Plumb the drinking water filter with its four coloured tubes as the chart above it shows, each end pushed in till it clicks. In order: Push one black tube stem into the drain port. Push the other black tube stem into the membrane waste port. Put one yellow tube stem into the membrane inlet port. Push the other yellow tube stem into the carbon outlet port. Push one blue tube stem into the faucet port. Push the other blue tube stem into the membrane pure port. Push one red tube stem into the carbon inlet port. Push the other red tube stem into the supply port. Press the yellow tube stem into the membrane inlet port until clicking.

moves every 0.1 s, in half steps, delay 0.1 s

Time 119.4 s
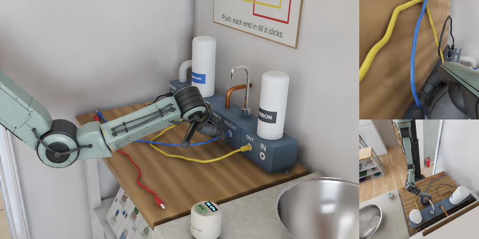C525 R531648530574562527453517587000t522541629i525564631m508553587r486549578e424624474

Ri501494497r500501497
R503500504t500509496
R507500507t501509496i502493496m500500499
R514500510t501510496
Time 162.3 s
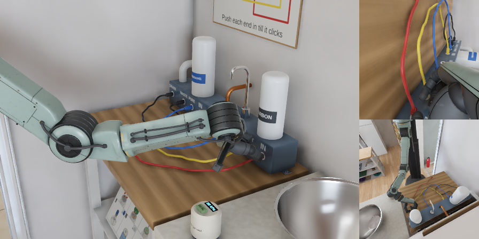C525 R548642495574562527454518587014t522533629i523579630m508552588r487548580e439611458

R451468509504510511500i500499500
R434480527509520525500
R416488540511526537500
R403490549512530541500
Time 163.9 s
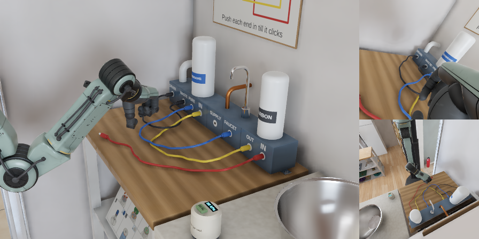C525 R462632529493597525547481586012t522535629i523578630m508552589r487548580e394640470

R404498540514532544500
R413500537514530542500
R436516528513526536500
R460538516509520529500
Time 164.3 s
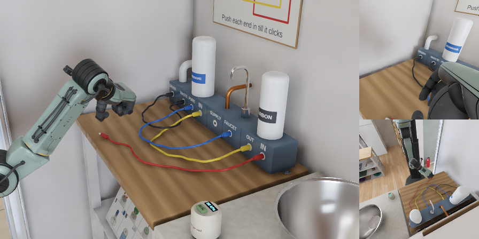C525 R444632537474589537567490573012t522535629i523578630m508552589r487548580e384643469

R481536508505512517500
R494516503
R500504500
hold
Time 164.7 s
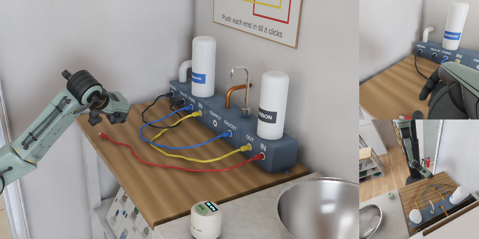C525 R440638539467585542574495567012t522535629i523578630m508552589r487548580e375645467

hold
R499514504500498500500
R496538513500492500500
R495554519500490500500
R494560521500490500500
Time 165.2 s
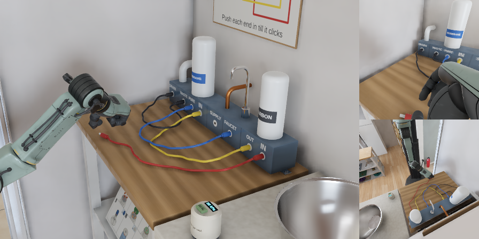C525 R440642540466585541572495569012t522535629i523578630m508552589r487548580e374645466

R493554518502490500500
R496540511502494500500
R499532504500498500500
R500530502
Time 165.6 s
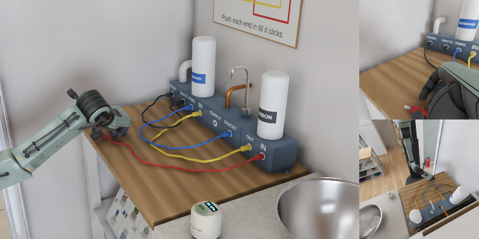C525 R438653544463585539567495574012t522535629i523578630m508552589r487548580e371645466

R500522500
hold
hold
R500510502t498497501
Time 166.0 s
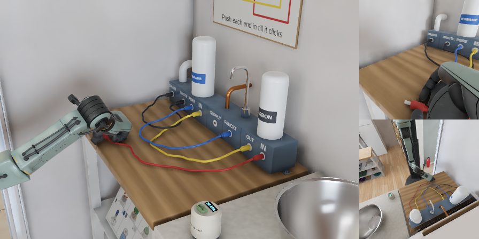C525 R439657544463585539567495575010t524536628i523578630m508552589r487548580e370645465

Rt498501501i500496500
Rt498503501i500495500
hold
Rt498503501i500495500
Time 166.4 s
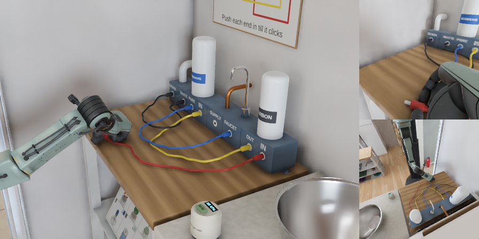C525 R439657544463585538567495574009t524536627i524575631m508552589r487548580e370645465

Ri501495500
Rt498502501i501495500
Rt498502501i501495500
Rt498499501i500499500
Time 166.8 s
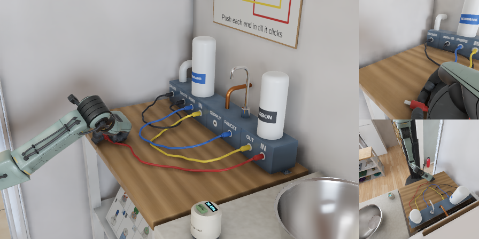C525 R439657544463585538567495574004t524538628i525570631m508552589r487548580e370646465

Rt499506498i501493496m500500498r500500498
Rt499513495i502487492m500500496r500500496
Rt500517493i503484490
Ri503485491m500500496r500500496
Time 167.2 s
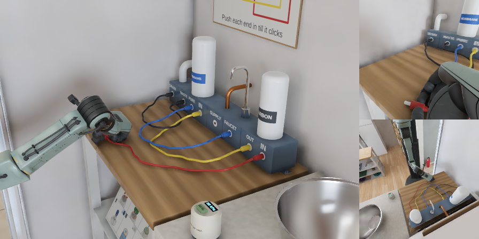C525 R439657544463585538567495574001t524539627i525567630m508552587r487548578e370646465

Rt500517493m500500496r500500497
Rm500500496r500500497
Rm500500496r500501497
Ri502484491m500500496r500501497
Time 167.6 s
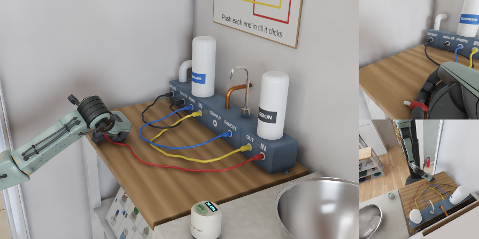C525 R439657544463585538567495574001t525540627i526567630m508552582r487548574e370646465

hold
Rm500501497r500501497
R502492502
R504468501
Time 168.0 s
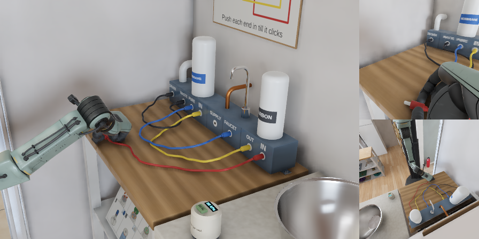C525 R439657544463585539567495574001t524540627i525567630m508553578r486550570e370646465

R514456499500508500500t501514494i503486492m500501498r500501498
R526462497500520502500t501510496i502490495
R544472496501536506500t500508497i501492496r500502498
R562476494501548506500t501510496i502491495r500501500
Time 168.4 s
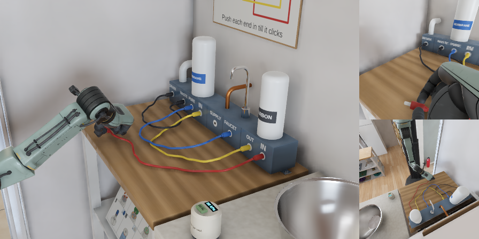C525 R442650544465584541572496569002t523540628i525567630m508554575r486551567e373645466

R572478495501554506500t501512495i502489494
R575480496500558508500t502514493i503487492
R575480496500558508500t502515492i503486491
R575482496499556506500t502517492i502484490
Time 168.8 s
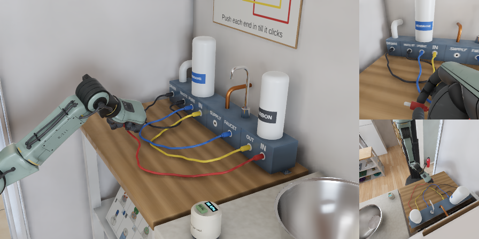C525 R457645543479582553593501536002t523540628i526567631m508554575r486552567e376645468

R575488496499558506500
R575492498499558506500
R573496499499558506500
R573498499499558506500
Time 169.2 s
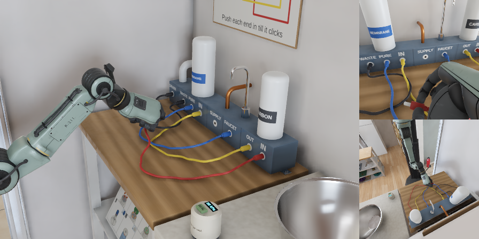C525 R475642543498582558600507494001t523540628i526567631m508554575r486552567e383643473

R575502498499558506500
R575506500499558506500
R573510501499558506500
R573510501497556507500
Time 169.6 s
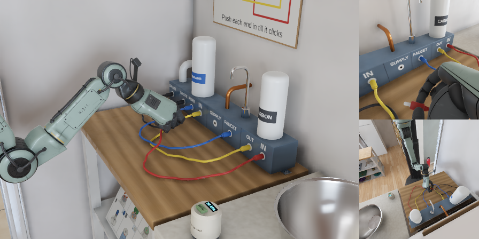C525 R492642542518582555587513453001t523540628i526567631m508554575r486552567e392639482

R568510504497554507500
R556510506499548506500
R553514510499540504500
R554522518498530502500
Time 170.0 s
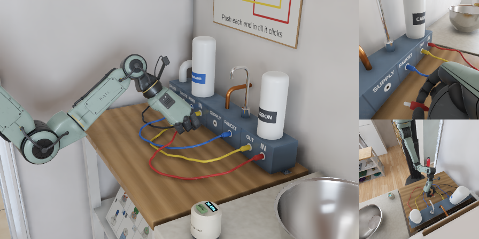C525 R509645543534584543558517420001t523540628i526567631m508554575r486552567e407629495

R551520523498520502500
R541512521500510502500
R527504513500504500500t503517491i502485491
hold
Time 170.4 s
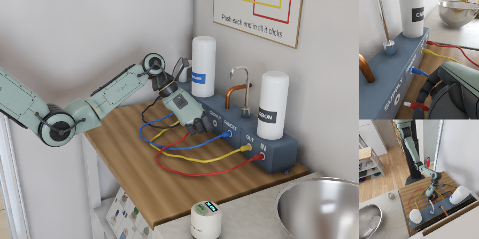C525 R519649547538584538547518413001t523540628i526567631m508554575r486552567e414622501

Rt503515492i502487492
Rt503510495i502491495r500500499
Rt502507497i501494497
hold
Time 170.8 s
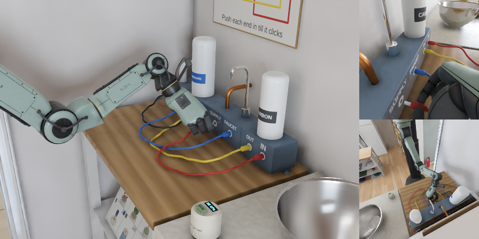C525 R520649547538584538547517413001t523540628i525567631m508554575r486552567e414622501

R500500500
R502498502r500500501
R504498501
R506498501
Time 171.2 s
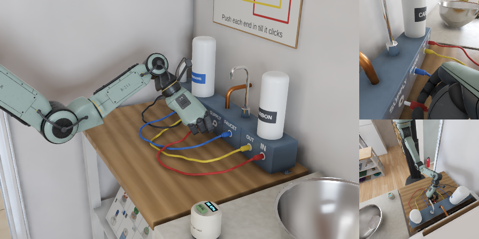C525 R520648547538584538547517413002t524540628i525567631m508554575r486552567e415622501

R507500503
R507500505
R507498503
R507498503
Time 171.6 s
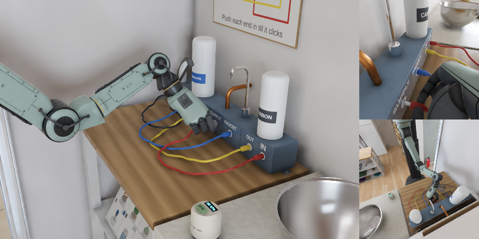C525 R521649548538584538547517413002t524540628i525567631m508554575r486552567e415621502

R507500503
hold
Rt501509496i501491496m500500501
Rt501511495i502490495
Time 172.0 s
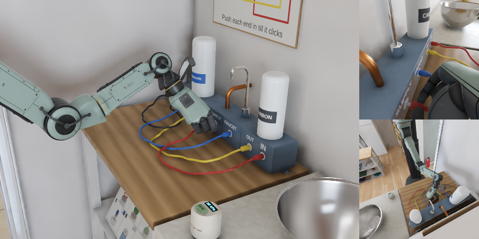C525 R522648548538584538547517413002t523540628i525567631m508554575r486552567e416620502

Rt502513494i503488493
Rt502515492i503486491
R503498504498502502500t503517491i503484490
R503496506499504504500i501483490
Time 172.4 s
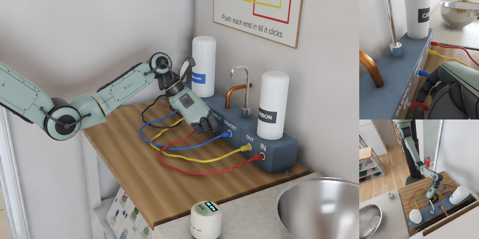C525 R522649548538584538547517413001t523541628i527568631m508554576r486552567e416620502

R510498508499504504500
R516498509
R520498510
R521498512
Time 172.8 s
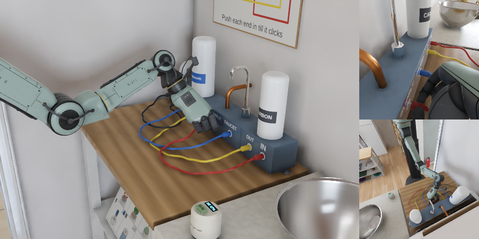C525 R524648549537586536544518412001t522541628i525567631m508554576r486552567e419616505

R523498514
R520498510
R516498509t503516492i503483489
R514498508
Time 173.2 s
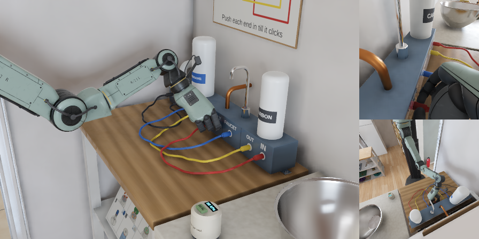C525 R525648550537586536544518412001t521541627i525567631m508554576r486552567e420615506

R509500506
R505500503
hold
R505500503
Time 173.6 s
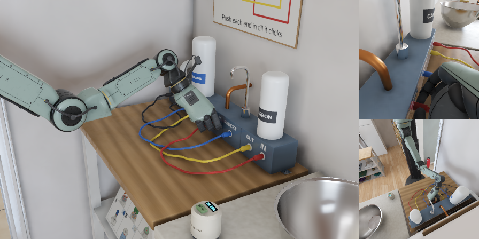C525 R526648550537586536544518412001t520541627i525567631m508554576r486552567e420615505

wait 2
R504500501t502508496i501491495
R502500502t500500501i500499500
Rt500499500i500501500
R498498500
R489480494t500499500i500501500
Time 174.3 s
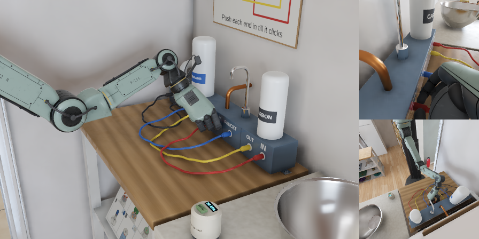C525 R525648550537586536544518412003t519539628i525569631m508554576r486552567e420615505

R478458490i500501500
R473444487t501495500i500505500m500500501r500500501
R473438485t501493500i499509499m500499506r500498505
R473424485t502495500m500498509r500499506
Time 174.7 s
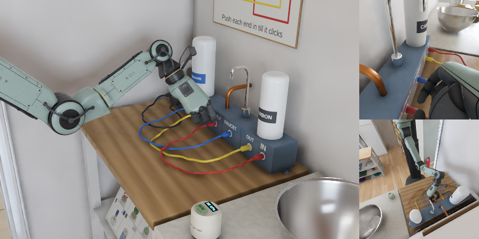C525 R520636547537585536544518412010t520535628i524574631m508554578r486551569e418617504

R473412487t502499501m500498509r500499506
R475418488t501502501m500500507r500499506
R482436489t501502501r500498505
R490464492r500498504
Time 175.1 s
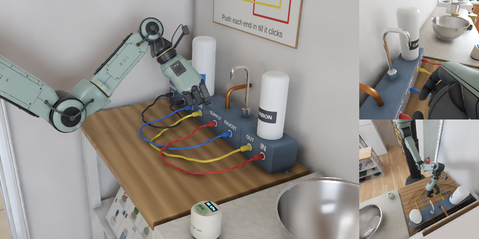C525 R515621545537585536544518412012t522534629i524578630m508552588r487550576e419616506

Rm500500501
hold
Rr500500501
R497502505
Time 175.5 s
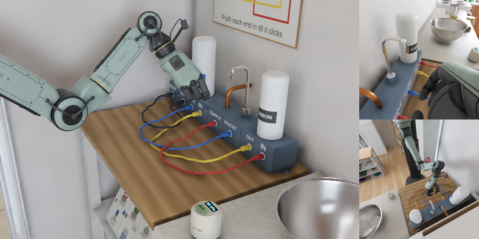C525 R515618544537586536544518412012t522535629i524578630m508553589r487548579e420615506

R492516520
R485536537500498498500
R478554557
R474566568502498498500
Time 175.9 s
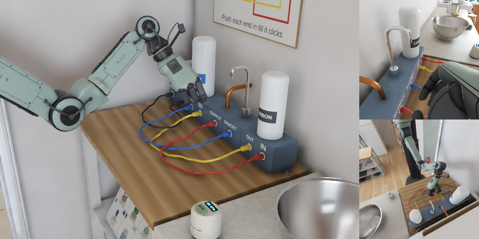C525 R512624550537586536545517412011t522535629i524578630m508553589r487548580e418616508

R472566568
R475560562502498498500
R486552545502498498500
R497546527
